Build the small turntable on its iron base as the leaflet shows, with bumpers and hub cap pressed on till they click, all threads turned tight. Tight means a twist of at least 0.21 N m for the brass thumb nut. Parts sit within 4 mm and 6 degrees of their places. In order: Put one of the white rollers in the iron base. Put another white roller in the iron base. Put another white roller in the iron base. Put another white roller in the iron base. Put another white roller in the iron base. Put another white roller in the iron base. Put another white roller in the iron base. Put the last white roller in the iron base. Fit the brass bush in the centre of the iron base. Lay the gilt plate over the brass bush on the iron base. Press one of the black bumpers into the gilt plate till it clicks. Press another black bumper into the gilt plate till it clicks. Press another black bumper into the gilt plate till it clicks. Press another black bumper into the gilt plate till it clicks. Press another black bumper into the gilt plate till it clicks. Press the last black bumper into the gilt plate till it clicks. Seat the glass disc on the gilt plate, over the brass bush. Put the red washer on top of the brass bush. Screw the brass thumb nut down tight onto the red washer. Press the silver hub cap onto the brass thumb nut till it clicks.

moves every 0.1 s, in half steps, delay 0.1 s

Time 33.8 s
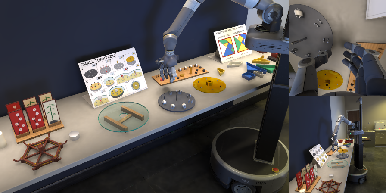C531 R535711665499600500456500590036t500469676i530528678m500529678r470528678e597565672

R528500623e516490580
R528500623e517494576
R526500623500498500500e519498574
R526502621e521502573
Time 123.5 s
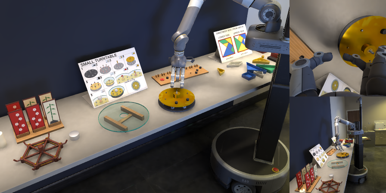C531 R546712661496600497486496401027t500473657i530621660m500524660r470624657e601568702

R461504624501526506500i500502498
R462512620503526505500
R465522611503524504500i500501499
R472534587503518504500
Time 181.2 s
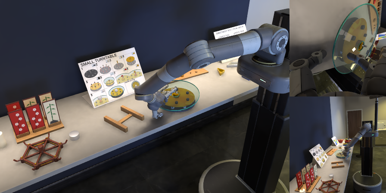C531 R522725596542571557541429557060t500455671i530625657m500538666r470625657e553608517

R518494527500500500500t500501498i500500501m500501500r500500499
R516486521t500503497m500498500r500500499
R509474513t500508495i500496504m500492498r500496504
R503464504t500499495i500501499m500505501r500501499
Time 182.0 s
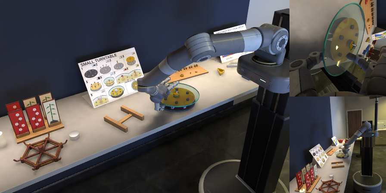C531 R525714601541570558541429557055t500459663i530624657m500538666r470620661e554600516

R500464498
R500468500
R503480505t500501500
R506494509t500502500
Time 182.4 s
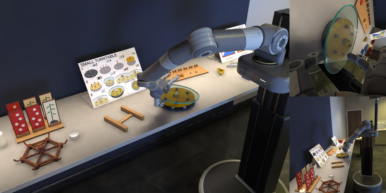C531 R525707601541570558541429557058t500457662i530624657m500539666r470624657e555594515

R506498511
R506498511t500503500
R506498511t500504500
R506500511
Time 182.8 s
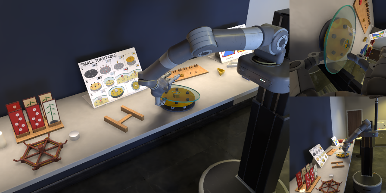C531 R527707604542570558541429557059t500456663i530624657m500539666r470624657e555594516

R505500507t500505500
hold
R500504500t500504500
R500510498
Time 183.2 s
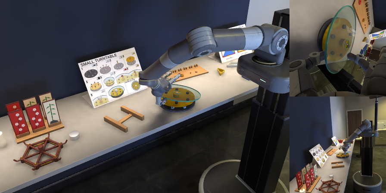C531 R528707605542570558541429557056t500459664i530624657m500539666r470624657e555594516

R500518498
R500524498t500503499
R500526498
R500528498
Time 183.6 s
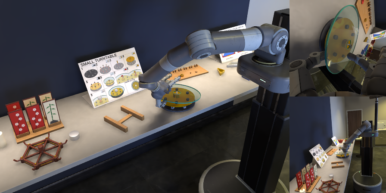C531 R528712605542570558541429557056t500459664i530624657m500539666r470624657e554597516

R500526498
R500526498
R500522500t500501499
R500520500
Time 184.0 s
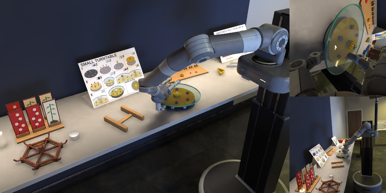C531 R527718604542570558541429557055t500460664i530624657m500539666r470624657e554602517

R500522500
R497524496t500501500
R486518478t500499500
R474504460498500502500t500499501
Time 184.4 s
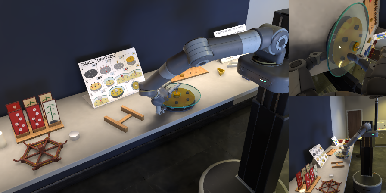C531 R527723604542570558541429557054t500461663i530624657m500539666r470624657e553606518

R479468465489500508500
R491438485478500514500
R503430505471500520500
R512440518469502520500
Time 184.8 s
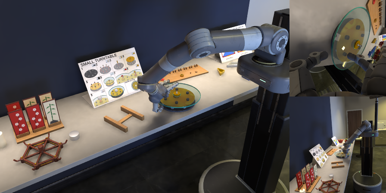C531 R523715598536579550546439564055t500459664i530624657m500538666r470625657e554596518

R517454523469502520500
R520464527469500520500
R520470529471500520500
R515476524475500517500
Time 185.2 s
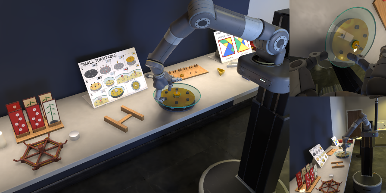C531 R526706603522593530554463576055t500460664i530624657m500539666r470625657e556570532

R509486513486502511500
R503494504495502503500
hold
hold
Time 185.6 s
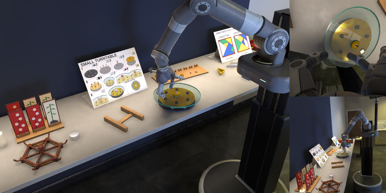C531 R528703605516597521556474578055t500460664i530624657m500539666r470625657e559559545

hold
hold
R500474502500498500500t500505494m500495494e513478504
R501446506500494500500e527458505
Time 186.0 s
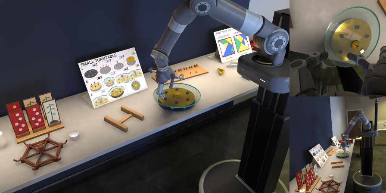C531 R528703605516596521556474578055t500460664i530624657m500538666r470625657e559559545

R505424527498482502500m500496496
R512422549496466501500m500496499
R514450573494450501500
R513486587494440501500t500501500
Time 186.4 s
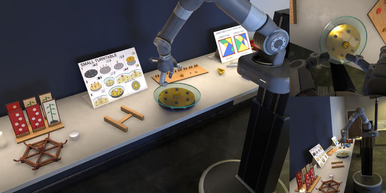C531 R529687612510597522540476588044t500465657i530624657m500532661r470625657e567547550

R510500592494438501500t500502501
R507498586494442501500t500499502m500498499
R506498584494444501500t500502500m500500499e525494595
R503498585494446501500e525500595
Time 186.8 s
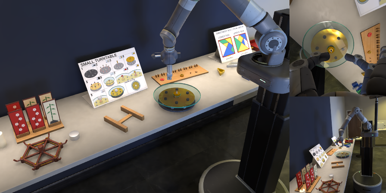C531 R531687632500598520496480598041t500465658i530624657m500530660r470625657e573542571

R499500588494446499500m500501500e530506602
R496500595493442497500e535514605
R495498599493440497500e535524605
R490498606493438497500e535536603
